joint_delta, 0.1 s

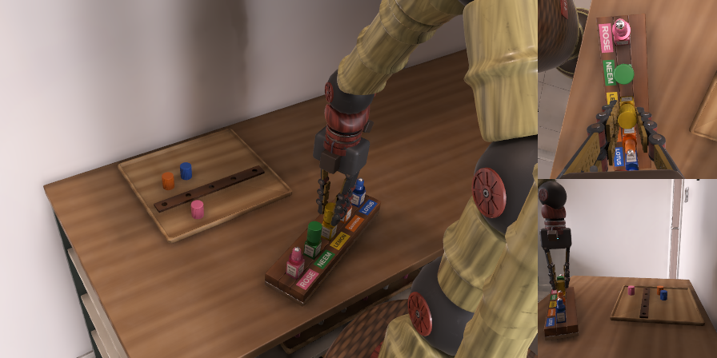R joints 35 -7 38 113 0 35 -128, 362 -226 114, 0 0 -100, 100 5 0, 25. Torso joints 184. Base. Camera -36 504 878, 47 -61 -65, -77 -63 4

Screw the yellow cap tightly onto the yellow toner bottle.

R500500500501497499787493 B500500500
